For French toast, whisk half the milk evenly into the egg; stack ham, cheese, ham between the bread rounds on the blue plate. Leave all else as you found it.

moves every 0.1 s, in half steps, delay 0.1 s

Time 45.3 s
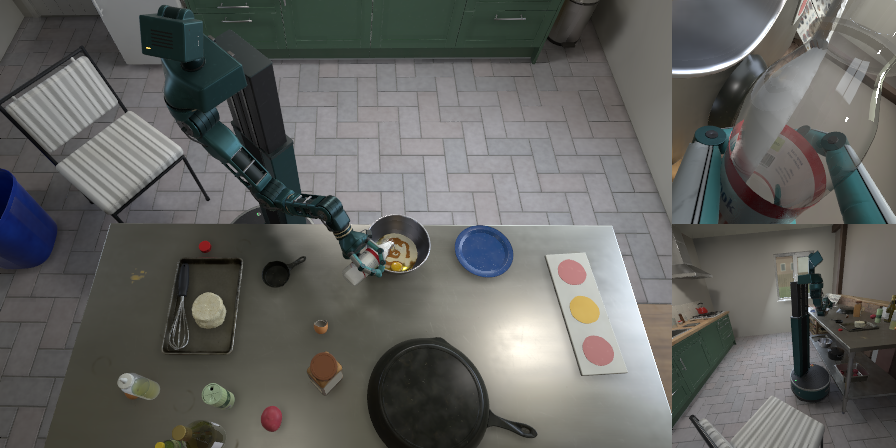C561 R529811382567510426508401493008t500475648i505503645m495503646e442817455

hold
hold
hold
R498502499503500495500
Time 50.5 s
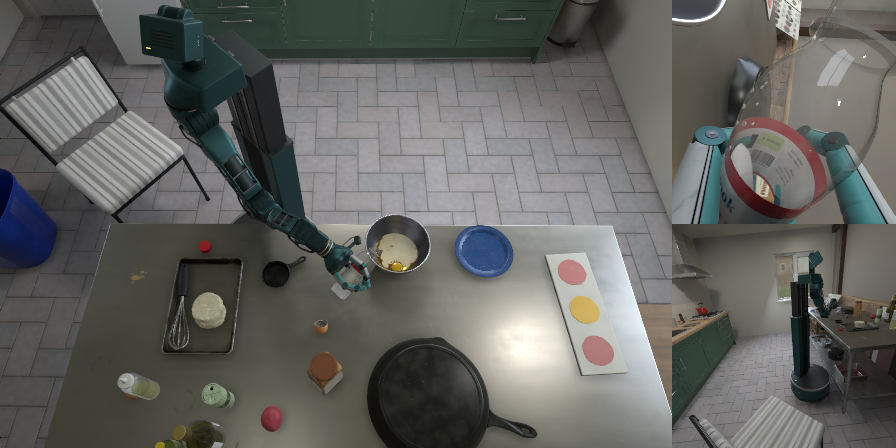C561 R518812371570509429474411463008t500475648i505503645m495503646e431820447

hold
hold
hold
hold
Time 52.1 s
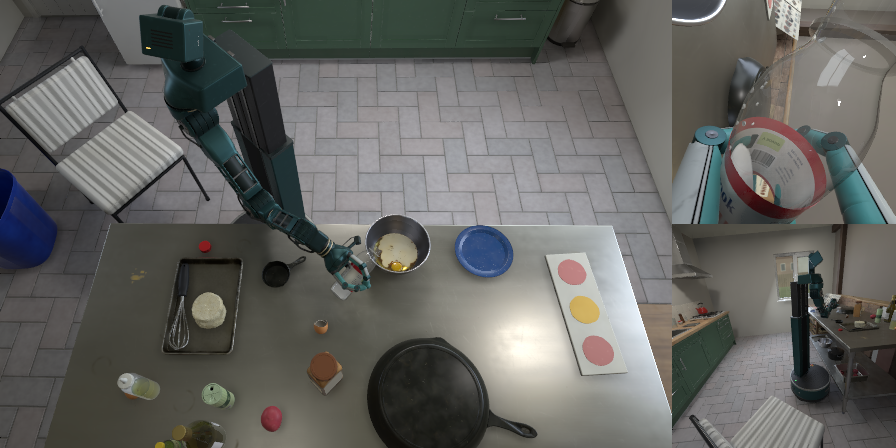C561 R518812371570509429474411463008t500475648i505503645m495503646e431820447

hold
hold
hold
hold
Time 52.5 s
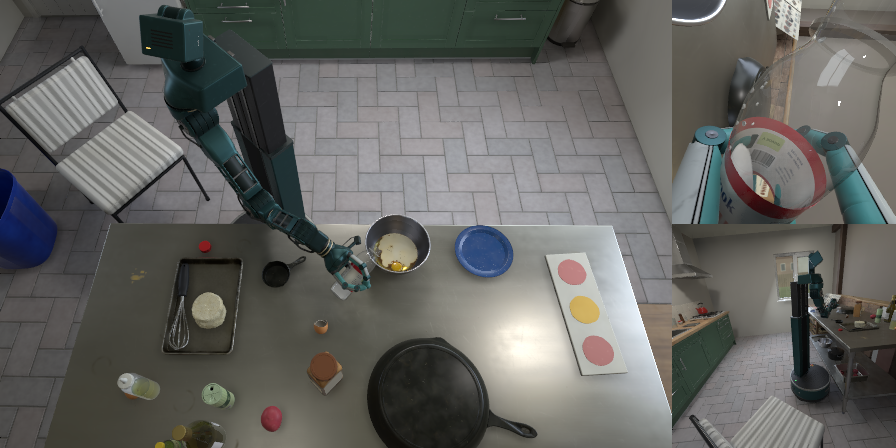C561 R518812371570509429474411463008t500475648i505503645m495503646e431820447

hold
hold
hold
hold
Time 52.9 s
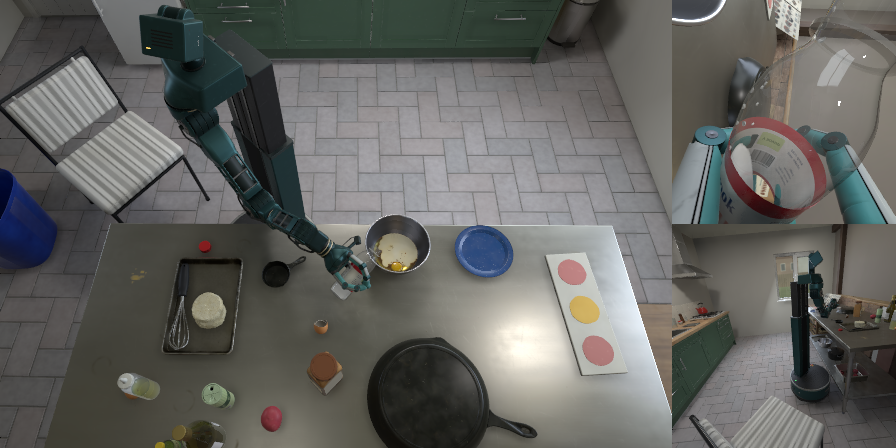C561 R518812371570509429474411463008t500475648i505503645m495503646e431820447

hold
hold
hold
hold
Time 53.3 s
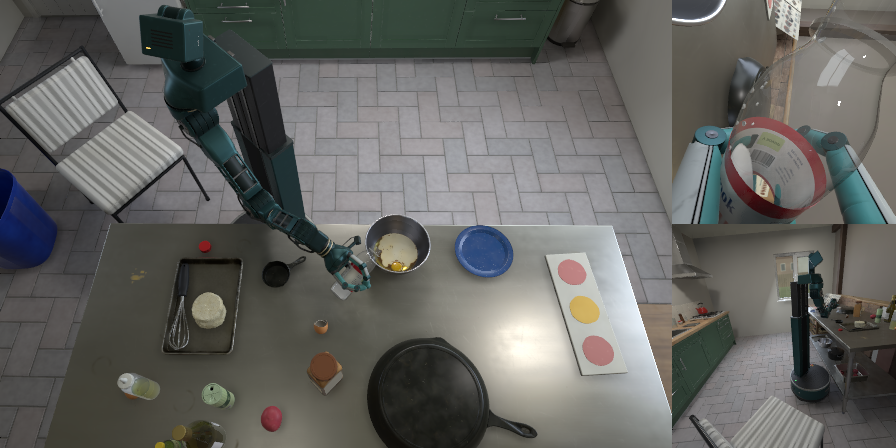C561 R518812371570509429474411463008t500475648i505503645m495503646e431820447

hold
hold
hold
hold
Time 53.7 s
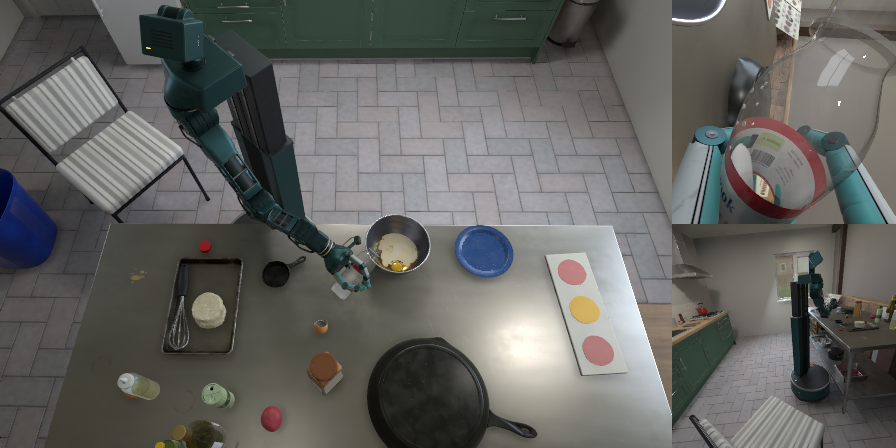C561 R518812371570509429474411463008t500475648i505503645m495503646e431820447

hold
hold
hold
hold
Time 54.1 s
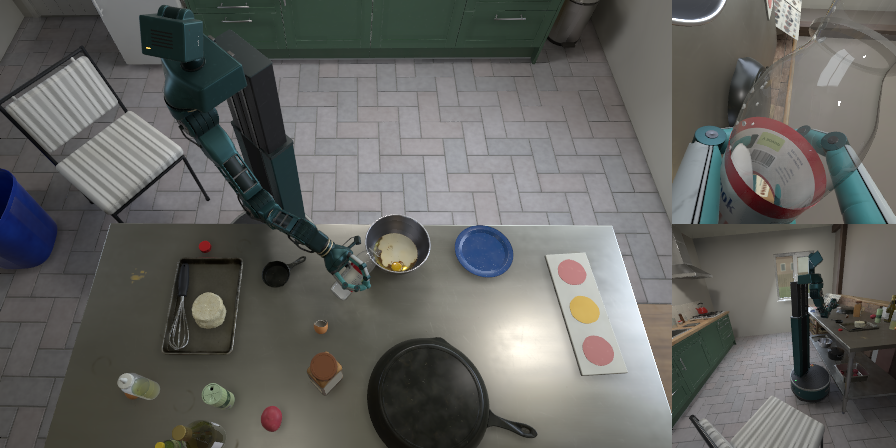C561 R518812371570509429474411463008t500475648i505503645m495503646e431820447

hold
hold
hold
hold
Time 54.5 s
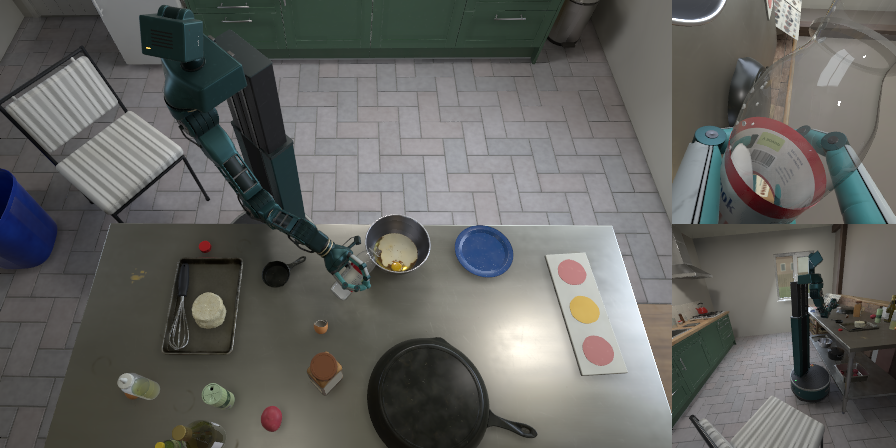C561 R518812371570509429474411463008t500475648i505503645m495503646e431820447

hold
hold
hold
hold
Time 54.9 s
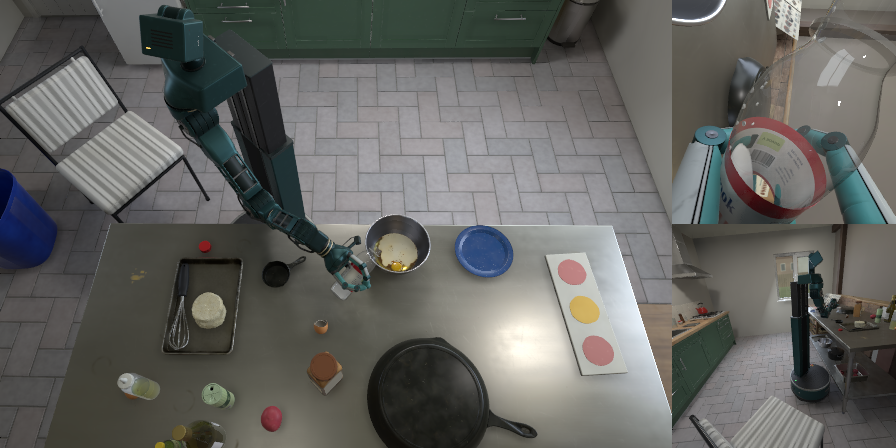C561 R518812371570509429474411463008t500475648i505503645m495503646e431820447

hold
hold
hold
hold
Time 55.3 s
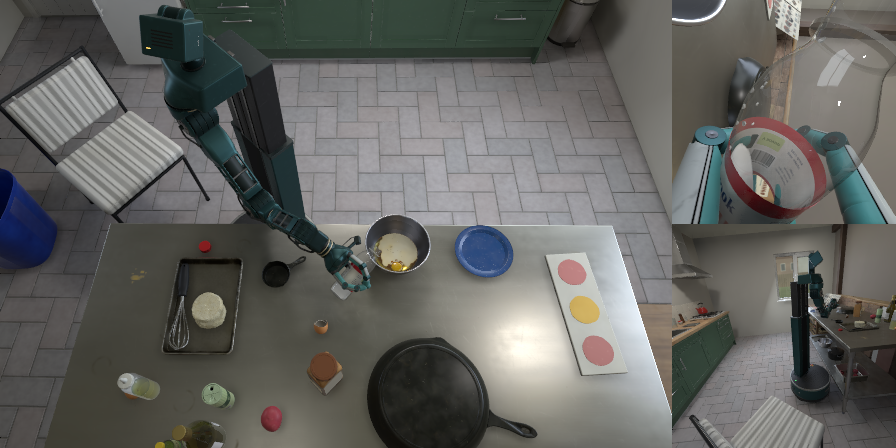C561 R518812371570509429474411463008t500475648i505503645m495503646e431820447

hold
hold
hold
hold
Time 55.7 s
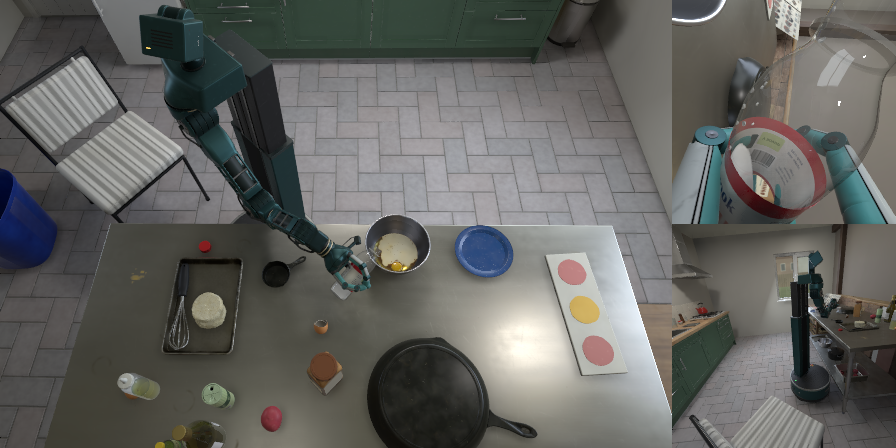C561 R518812371570509429474411463008t500475648i505503645m495503646e431820447

hold
hold
hold
hold
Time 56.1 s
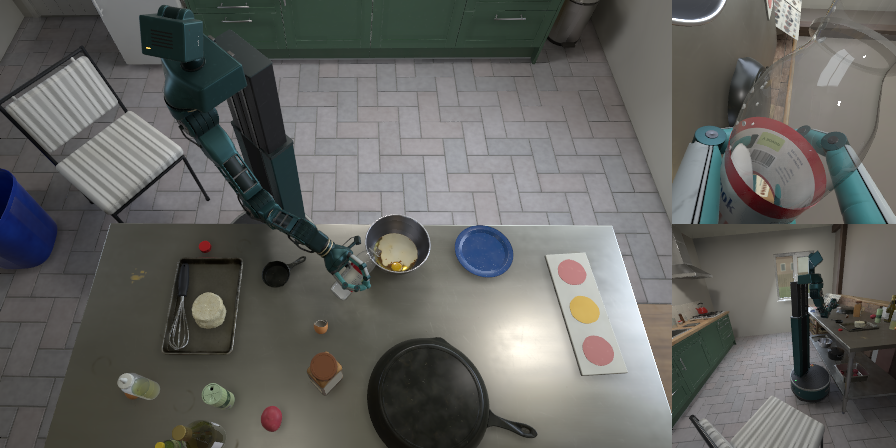C561 R518812371570509429474411463008t500475648i505503645m495503646e431820447

hold
hold
hold
hold
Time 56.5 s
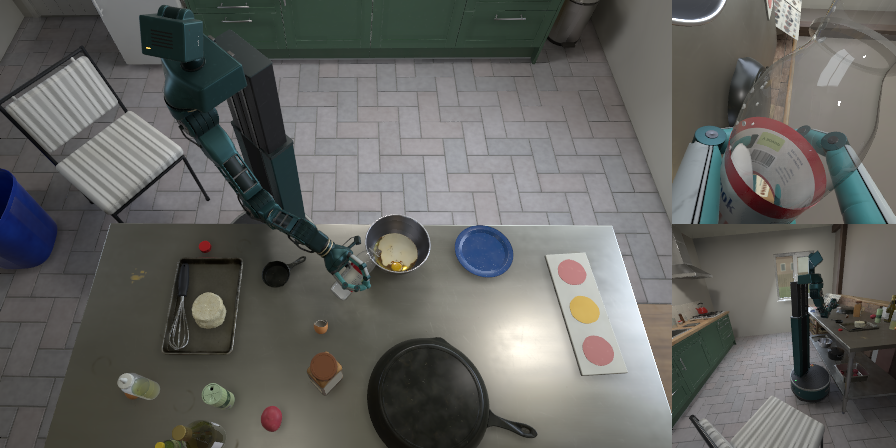C561 R518812371570509429474411463008t500475648i505503645m495503646e431820447

hold
hold
hold
hold
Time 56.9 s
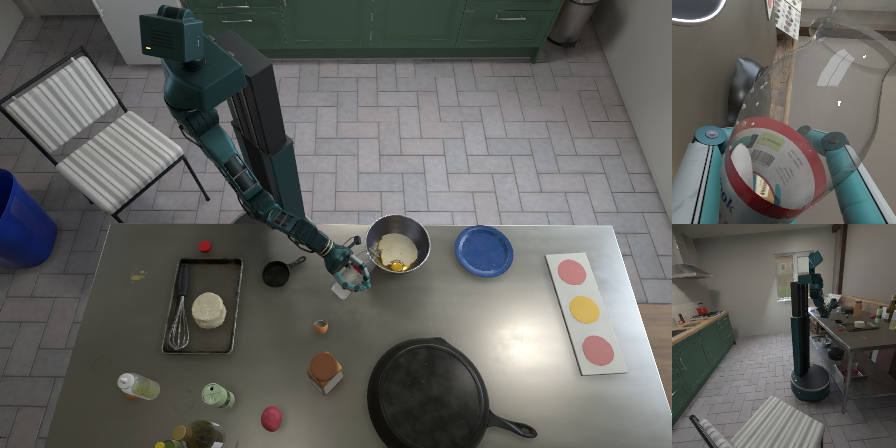C561 R518812371570509429474411463008t500475648i505503645m495503646e431820447

hold
hold
hold
hold
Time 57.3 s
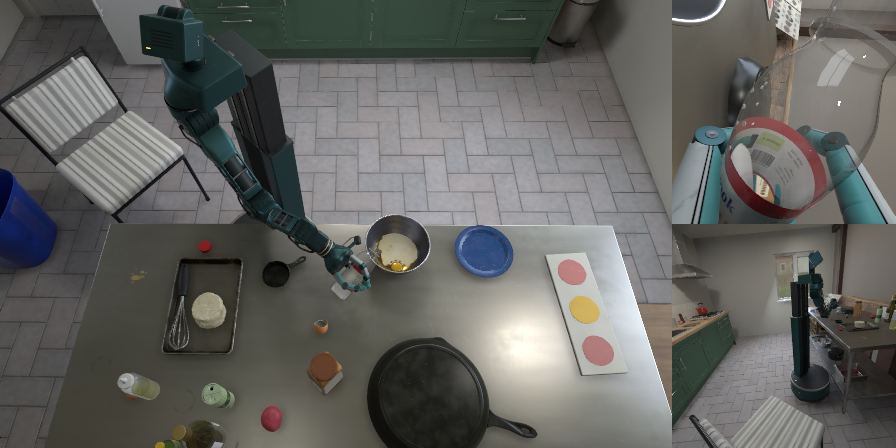C561 R518812371570509429474411463008t500475648i505503645m495503646e431820447

hold
hold
hold
R489500491512500489500
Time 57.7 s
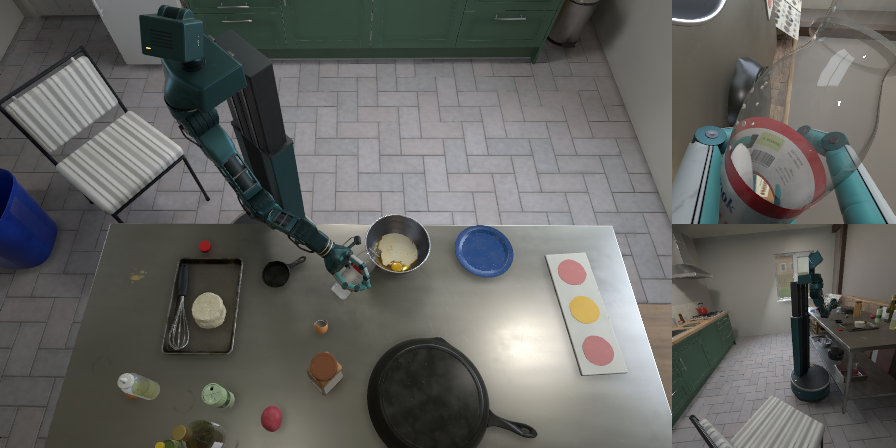C561 R518812371570509429474411463008t500475648i505503645m495503646e431820447

R477500481524500477500
R462500471528500470500
R449500468524502470500
R424502466516506475500
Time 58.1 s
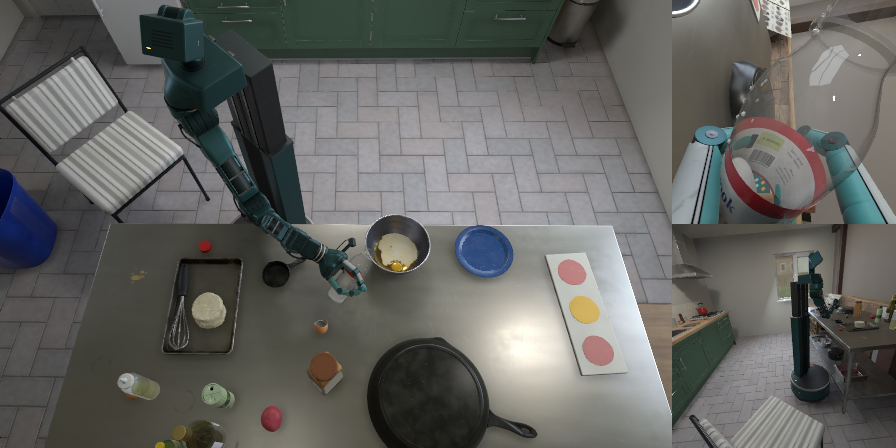C561 R513812367571509430461423450008t500475648i505503645m495503646e427821445

R401500466506510483500
R390500468501514487500
R387498469500516488500
R388496472500518488500
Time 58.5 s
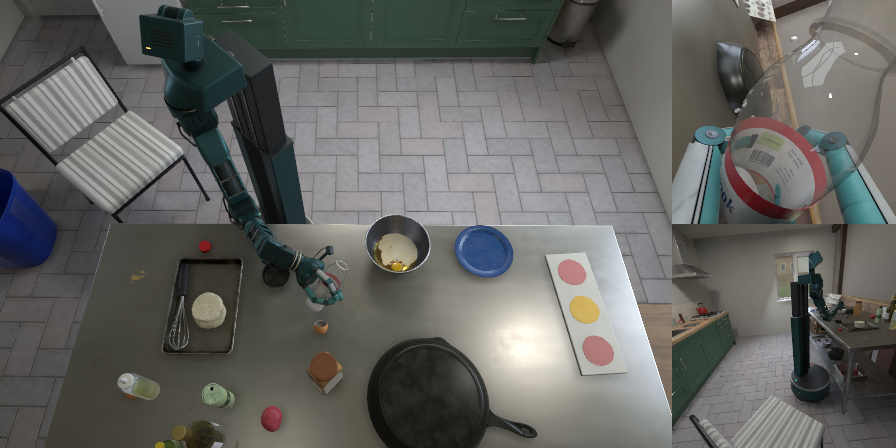C561 R492813360566504425447431450008t500475648i505503645m495503646e416826446

R388494472500518488500
R388494474500518488500
R387494476500520488500
R388494479500522488500
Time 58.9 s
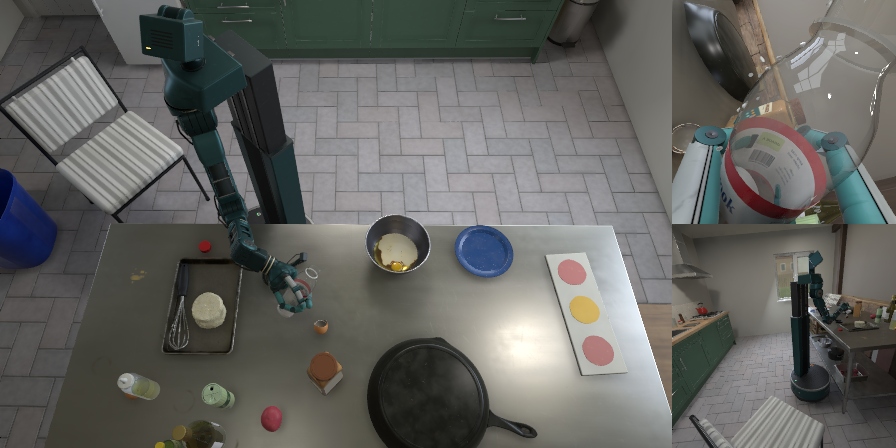C561 R469812354557499418436436457008t500475648i505503645m495503646e406830449

R387492480500522488500
R387490480500522488500
R387490480500522488500
R388492483500524488500
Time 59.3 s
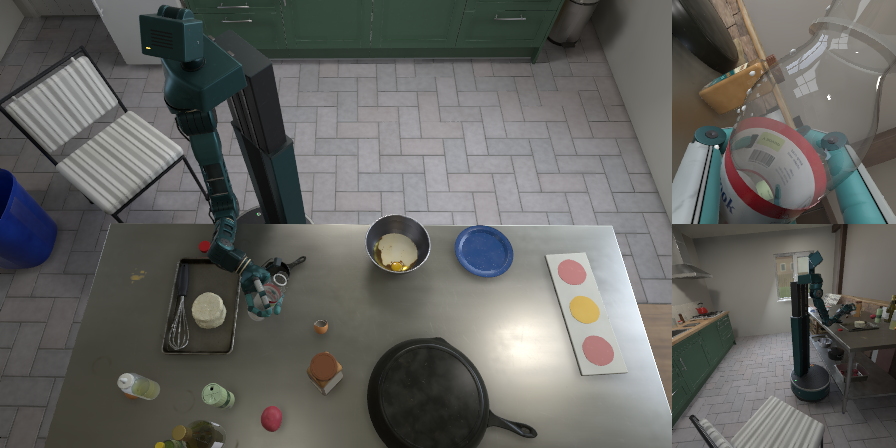C561 R445810350543495410425442467008t500475648i505503645m495503646e398833453

R386492485500524486500
R385492487500524486500
R385494487501524487500
R387494488501526487500
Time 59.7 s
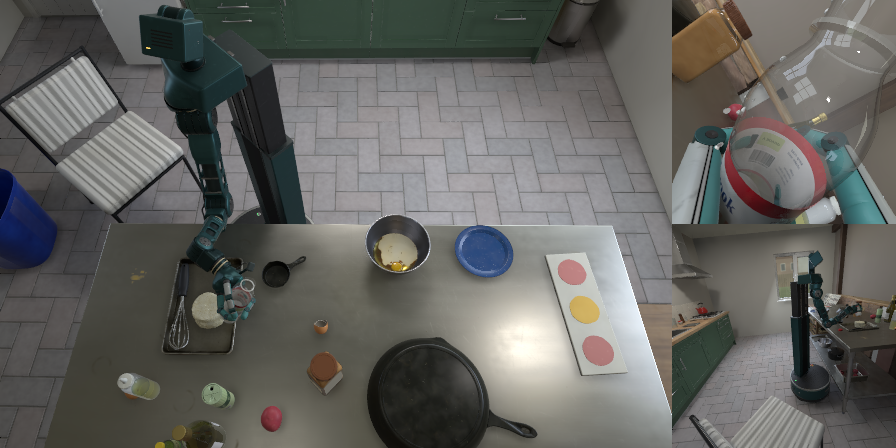C561 R421808346527492404416450480008t500475648i505503645m495503646e392835456

R387496488500526486500
R386496489500526486500
R386498489500526486500
R386500489501524484500
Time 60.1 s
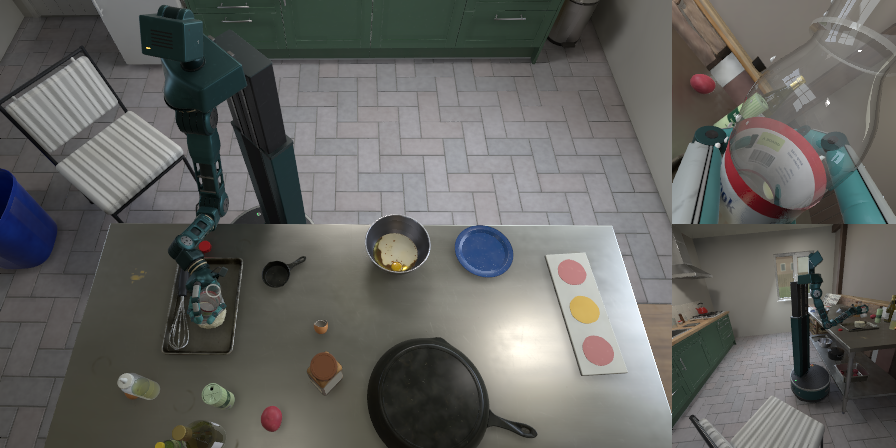C561 R397807344509490401409459496008t500475648i505503645m495503646e387836458

R385500491501524484500
R385500491500526486500
R387502492500526486500
R387504492498524485500
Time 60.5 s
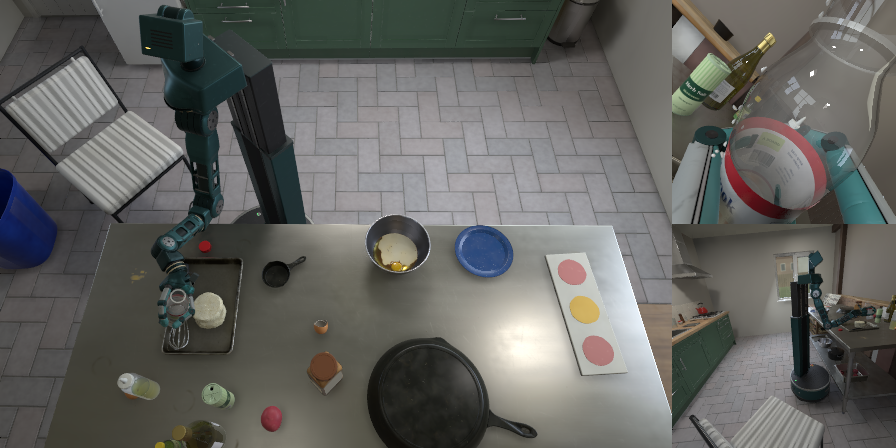C561 R372808342490490401406469512008t500475648i505503645m495503646e382835458

R386506494498524485500
R386510494498524485500
R386510494498524485500
R386512494498524485500
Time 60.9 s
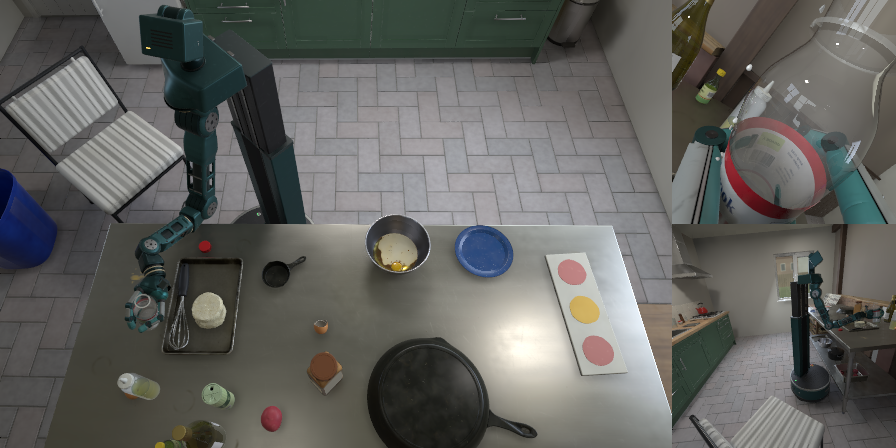C561 R348809341473491404406480528008t500475648i505503645m495503646e376834456

R386514497500524486500
R386516497500524486500
R385518498500526486500
R387522499500526486500
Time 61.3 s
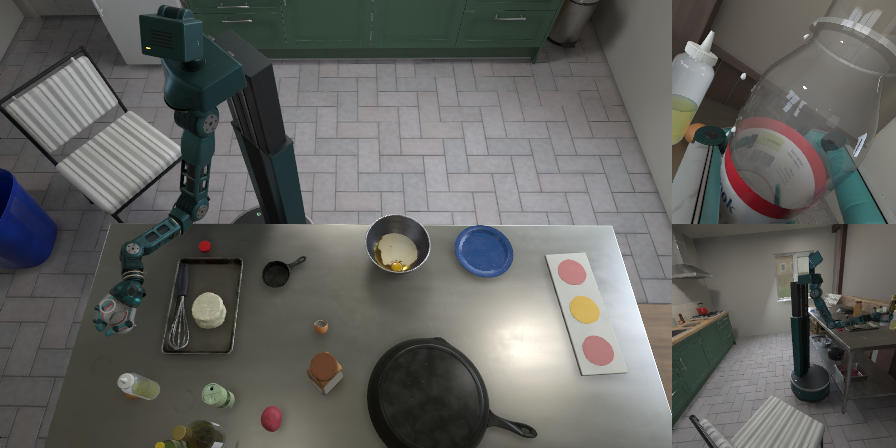C561 R324812340457494410411491544008t500475648i505503645m495503646e370831453

R390524499500524486500
R390528499501526484500
R395534502502526485500
R419554501502520489500
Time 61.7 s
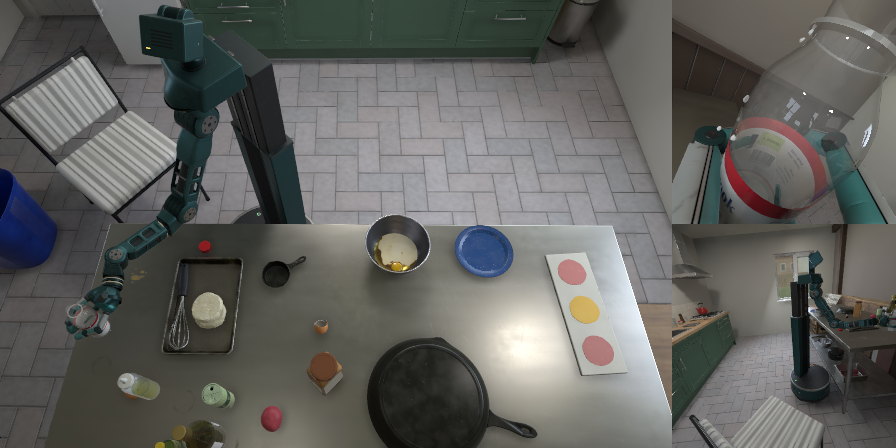C561 R300818340441499419419500559008t500475648i505503645m495503646e362826449

R447570502502512494500
R477570502502506497500
R493554503
R502530501
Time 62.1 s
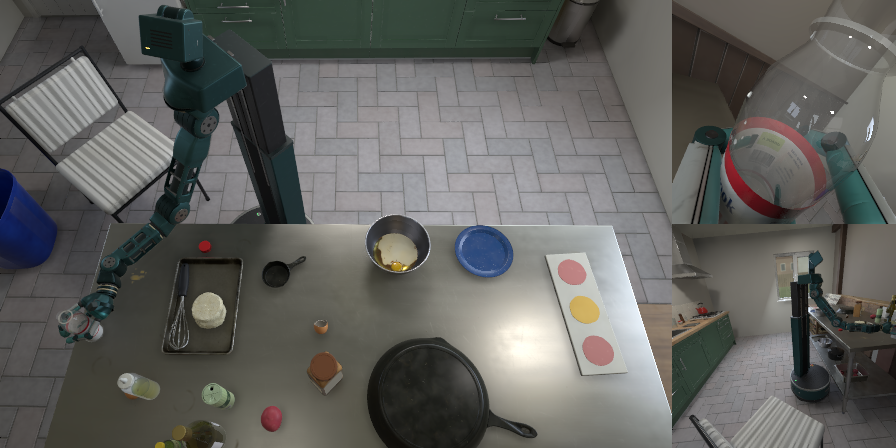C561 R290831340435502424424502565008t500475648i505503645m495503646e357822446

R501510498
R501502498
hold
hold
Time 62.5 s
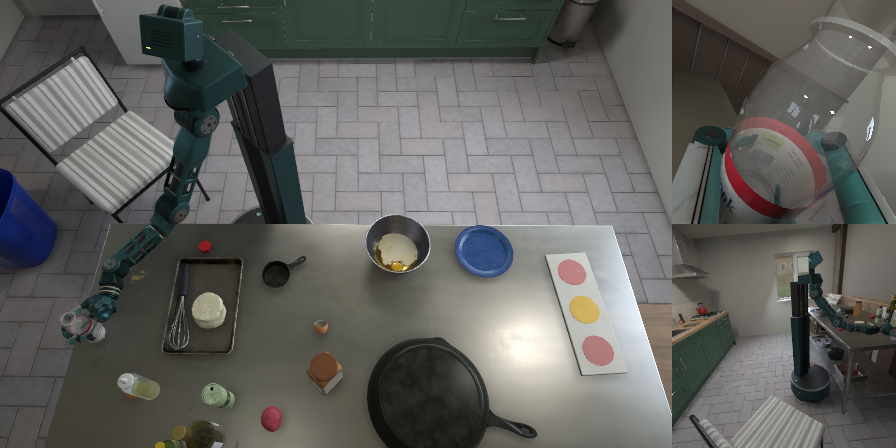C561 R290834340435502424424502565008t500475648i505503645m495503646e356821445

hold
hold
hold
Rt500518493i481489486m520489485
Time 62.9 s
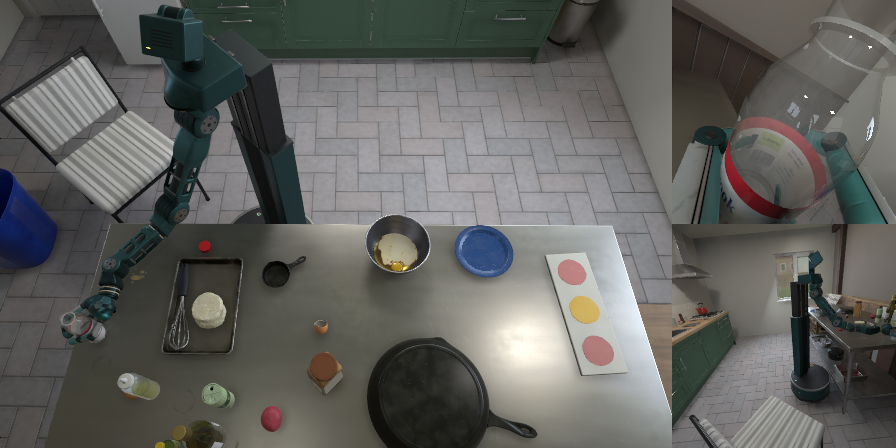C561 R290834340435502424424502565008t500475648i505503645m495503646e356821445

Rt500505498i494497496m506496496
Rt500499500i501500500m499500500
hold
Rt500501500i501500500m499501500
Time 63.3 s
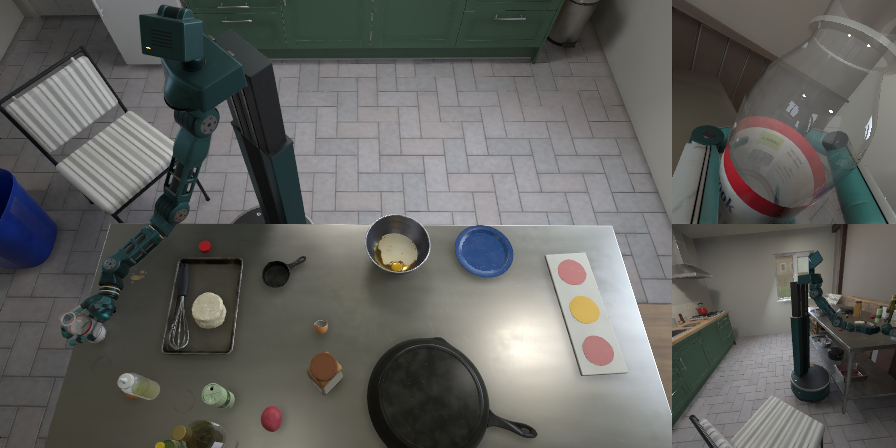C561 R290834340435502424424502565013t500471649i507504646m493504647e356821445

Rt500501499i501501499m499501499
Rt500495500i509505502m491505502
Rt500485502i525515505m475514505
Rt500478503i533519505m468519505
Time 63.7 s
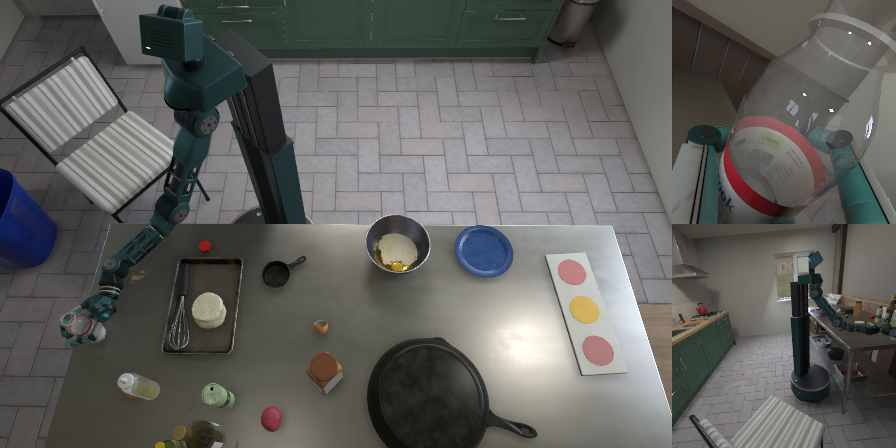C561 R290834340435503424424502565024t500467649i512507647m488507647e357821445

Rt500485502i523513503m477513503
Rt500496501i509505501m491505501
Rt500504501i500500501m500500501
Rt500505501
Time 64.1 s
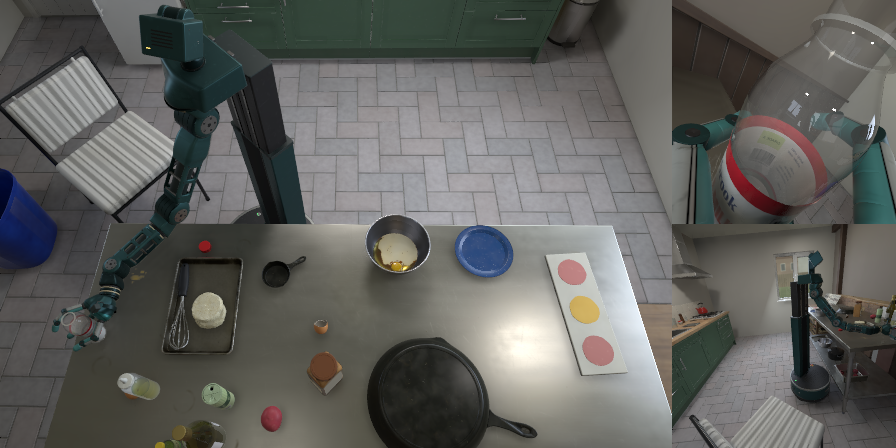C561 R290834340435502424424502565074t500451652i538522652m462522652e357821445

Rt500505500
Rt500504500
hold
Rt500497500i504502500m496502500
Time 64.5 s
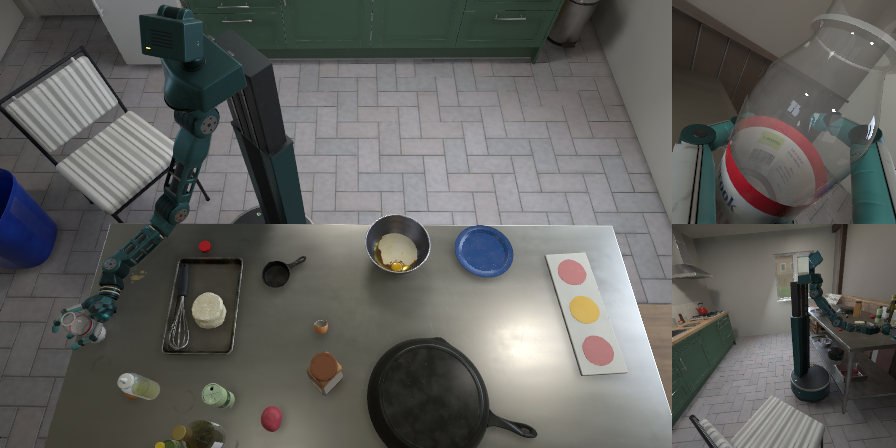C561 R290834340435502424424502565068t500457653i536521652m464521653e357821445

Rt500491500i509505500m491505500
Rt500486500i513507500m487507500
Rt500484500i515509500m485509500
hold
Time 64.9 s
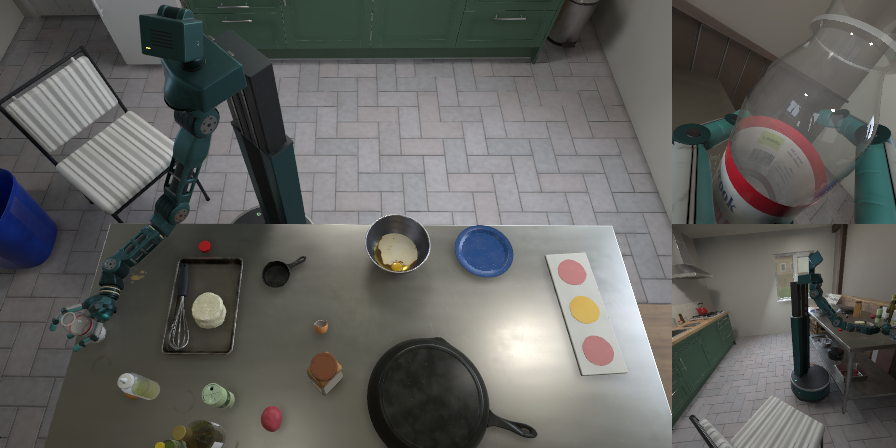C561 R290834340435502424424502565091t500446653i546527653m454527653e357821445

hold
Ri502501500
hold
hold
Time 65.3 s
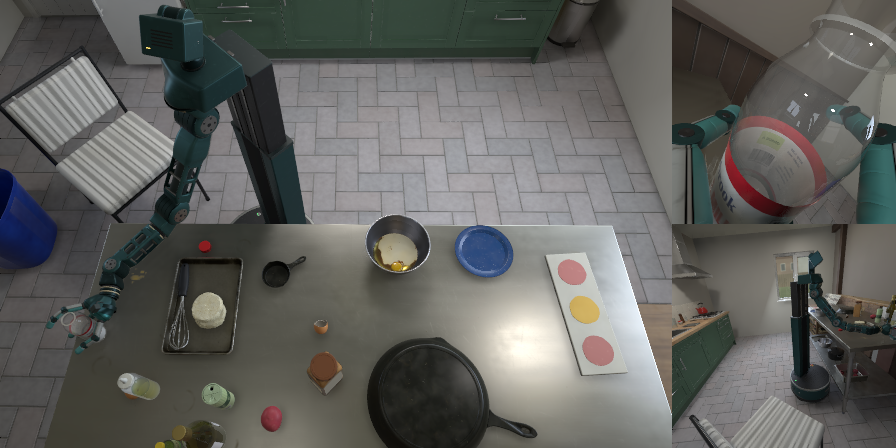C561 R290834340435502424424502565109t500438653i554531653m445531653e357821445

hold
hold
hold
hold
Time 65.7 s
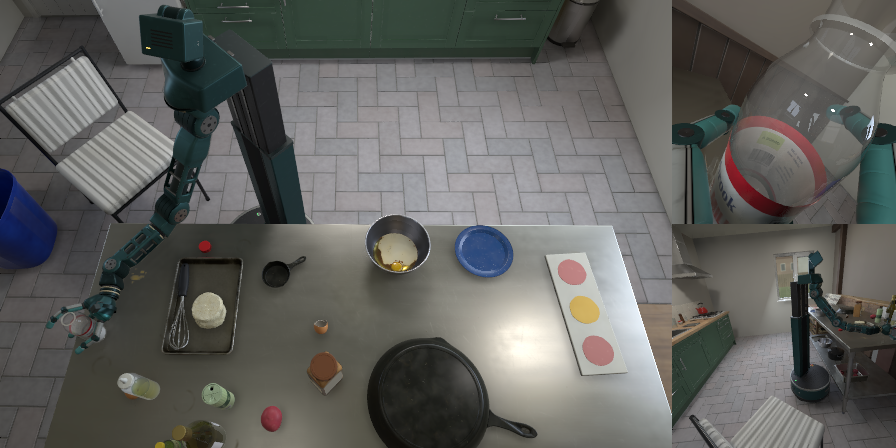C561 R290834340435502424424502565109t500438653i555532653m445532653e357821445

hold
hold
hold
hold
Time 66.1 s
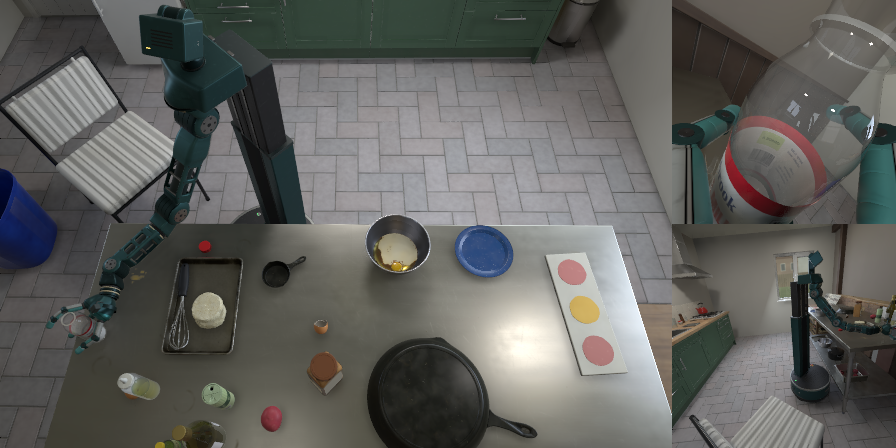C561 R290834340435502424424502565109t500438653i555532653m445532653e357821445

hold
hold
hold
hold
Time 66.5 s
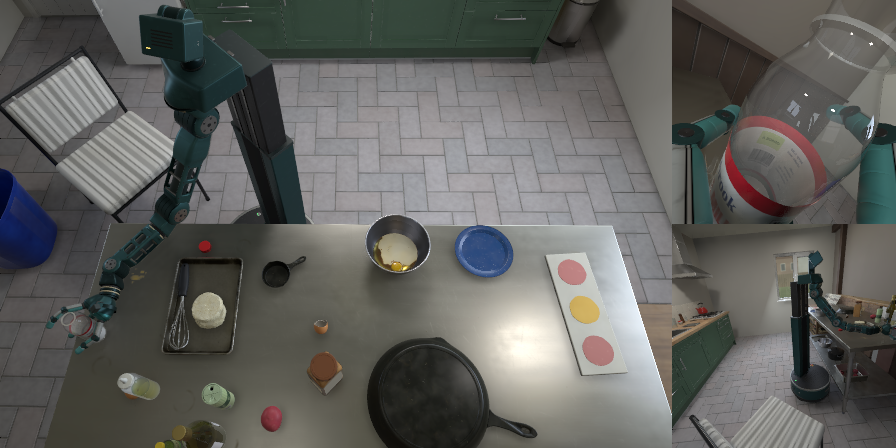C561 R290834340435502424424502565109t500438653i555532653m445532653e357821445

R517500518t500497500i502501500m498501500
R533498538
R547498553t500497500i502501500m498501500
R551492558
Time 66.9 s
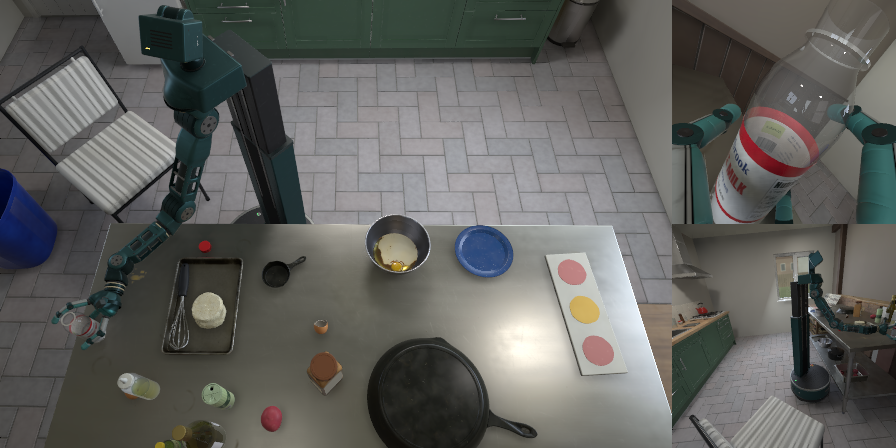C561 R295834345435503424424502565113t500435653i556532653m444532653e360825449

R555488563
R555480563501500498500
R548458554507500493500
R542434543515500488500
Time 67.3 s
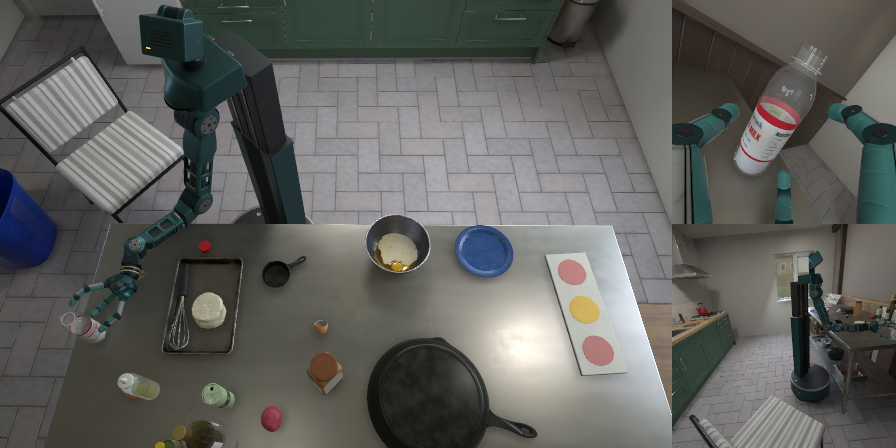C561 R306831358435504424424502565115t500434653i557533653m443533653e371834462

R532414535521500485500
R526408530523500482500
R521404527525500480500
R518410523523500482500
